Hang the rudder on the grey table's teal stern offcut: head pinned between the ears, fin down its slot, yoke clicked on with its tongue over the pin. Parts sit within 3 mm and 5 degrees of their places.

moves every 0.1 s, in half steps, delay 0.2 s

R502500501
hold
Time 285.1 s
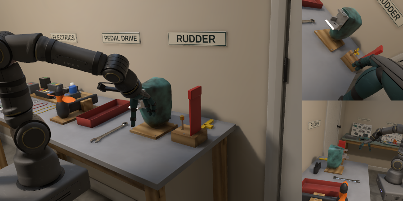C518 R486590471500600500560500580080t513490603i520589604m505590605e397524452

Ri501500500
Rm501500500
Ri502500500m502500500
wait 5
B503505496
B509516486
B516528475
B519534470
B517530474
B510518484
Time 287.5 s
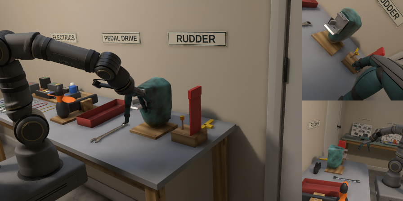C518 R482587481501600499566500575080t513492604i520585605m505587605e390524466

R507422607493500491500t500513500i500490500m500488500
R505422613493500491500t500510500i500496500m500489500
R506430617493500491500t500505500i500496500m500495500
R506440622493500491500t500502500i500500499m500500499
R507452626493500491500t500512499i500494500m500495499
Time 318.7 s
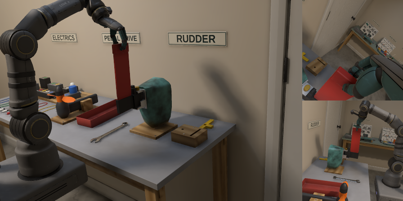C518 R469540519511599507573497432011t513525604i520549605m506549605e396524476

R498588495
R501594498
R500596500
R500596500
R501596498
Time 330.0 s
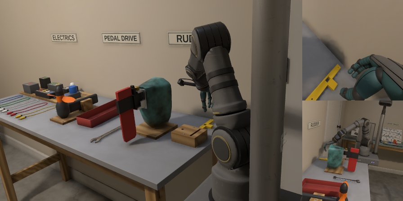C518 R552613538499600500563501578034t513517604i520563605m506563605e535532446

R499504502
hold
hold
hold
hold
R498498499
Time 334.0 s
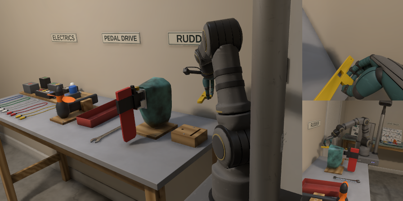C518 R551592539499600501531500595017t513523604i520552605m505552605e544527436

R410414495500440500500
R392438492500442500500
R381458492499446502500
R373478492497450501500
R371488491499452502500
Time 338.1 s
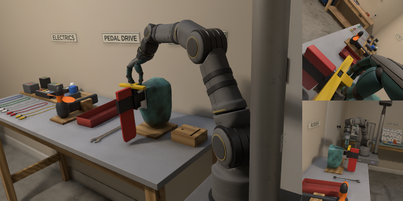C518 R479576533500600499425501566026t512520604i520558605m506558605e534533448

R498478499
R493486491502496501500
R487496483503490499500t501500500
R483502477
R482506479
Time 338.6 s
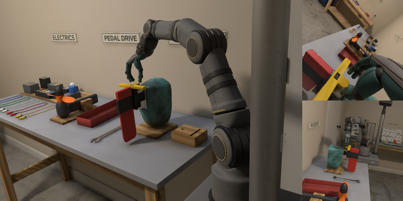C518 R479572532499600499424500565030t512518604i520561605m505561606e534533447

R487510484
R493512491
R497516497
R500520500
R500526500
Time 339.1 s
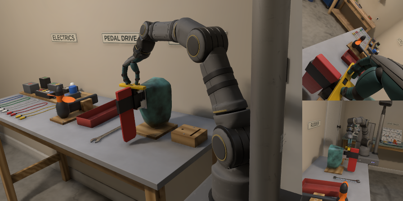C518 R476574528500600500422500563030t513518604i520561605m505561605e534532445

R499532502m501500500
hold
Rt500497501i500501500m501501500
R497520501t500496501i500501500m500502501
R499510502i500502500
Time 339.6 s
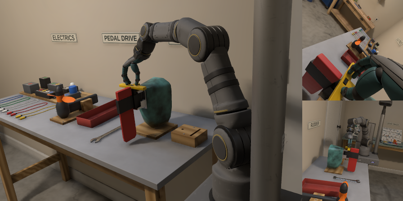C518 R476574528499600501422499563030t513519604i520561605m506561605e534532445

R499500502t500495501
R501490503t500500501i500498500m500499501
R507488511t501502500i500498500m500499500
R514488520t501510499i500495500m500496499
R520496527t501515497i499493499m500493498
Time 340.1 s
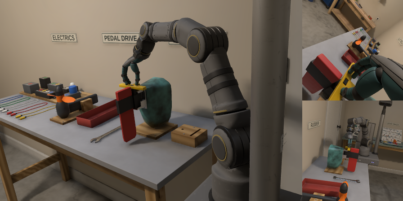C518 R476574528500600500422500563031t512517605i520561605m505561606e534532445

R521502525t500499500i500499500m500499500
R515510518
R507518509t499497501i501499500m500499501
R503522503t500502500i500496500m500496500
R499520502t500504500
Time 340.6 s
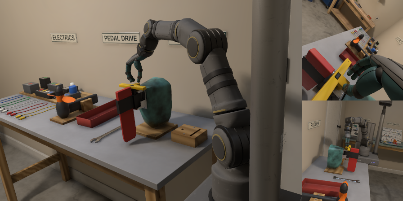C518 R480574533500600500422500563023t513522604i520558605m505558605e535534448

R500514500t500499500i500496500m500495500
Rt500502500i500499500m500499500
Rt501508498i499498499m500498499
R500502500t502514496i499496498m500496498
Rt502514496
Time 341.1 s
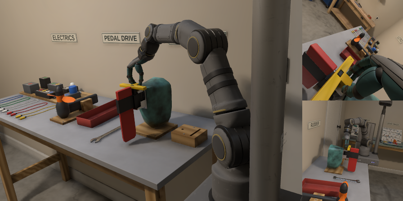C518 R480577533500600500422500563019t512522604i520555605m505554605e535533448

Ri499494499m500495498
R499498502
R499494502
hold
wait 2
R500500500t500506498i500497499m500497499
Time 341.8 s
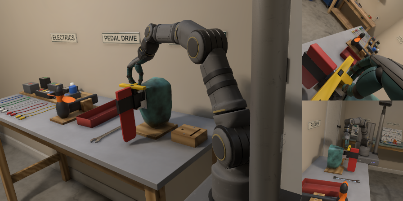C518 R480576533500600500422500562017t513524604i519555605m506554605e535534448

R500502500t499500500i500499500m500499500
Rt500499500i500501500m500501500
Rt500499500i500502500m500502500
Rt500499500i500502500m500502500
hold
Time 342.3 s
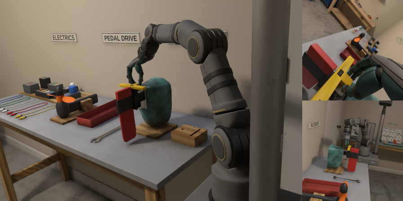C518 R480577533500600500422500563021t513522604i520556605m506556605e535533448

Rm500501500
R500496500t500498500i500502500m500502500
R500472500t500492500i500508500m500508500
R498444499i500508500m500508500
R489418490
R479410477t500497500
R473416469m499501500
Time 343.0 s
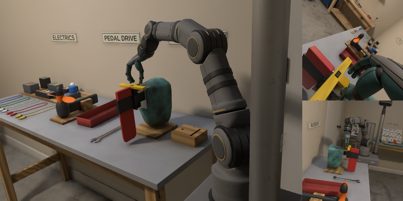C518 R479571533500600500422500563036t513515604i520564605m506564605e534534448

R474432471
R484458481
hold
hold
hold
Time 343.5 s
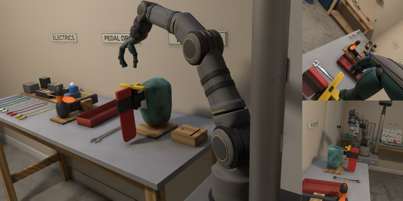C518 R475556527500600500422500563039t513513604i520565605m505565605e532534448

hold
hold
hold
hold
hold
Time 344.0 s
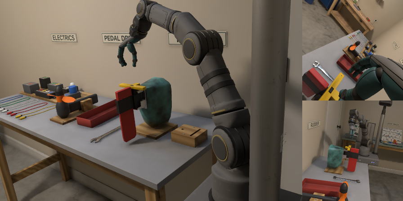C518 R475556527500600500422500563039t513513604i520565605m505565605e532534448

hold
hold
hold
hold
hold
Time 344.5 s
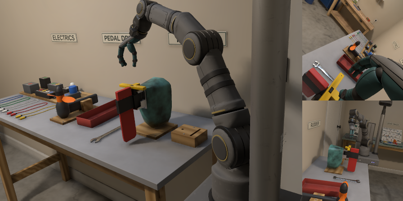C518 R475556527500600500422500563039t513513604i520565605m505565605e532534448

done
